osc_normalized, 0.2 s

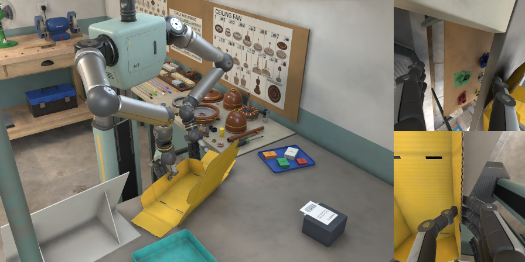R 371 -153 866, -4 9 -100, -99 -13 3, 0, tips 0 -10 145, 23 6 147, 0 5 146, -23 3 146. L 330 148 788, 55 -18 -82, 78 -24 58, 126, tips 0 75 146, 23 -74 147, 0 -74 147, -23 -74 147. Base. Camera 1297 -1147 1834, -53 69 -48, 79 61 0

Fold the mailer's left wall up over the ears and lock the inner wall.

[0.002, 0.023, -0.037, -0.105, -0.004, 0.010, 0.99, 0.000, 0.000, 0.000, 0.000, 0.000, 0.000, 0.000, 0.000, 0.000, 0.000, 0.000, 0.000, 0.012, -0.044, 0.137, -0.012, -0.001, -0.007, -1.00, 0.000, 0.000, 0.000, 0.000, 0.000, 0.000, 0.000, 0.000, 0.000, 0.000, 0.000, 0.000, 0.000, 0.000, 0.000]
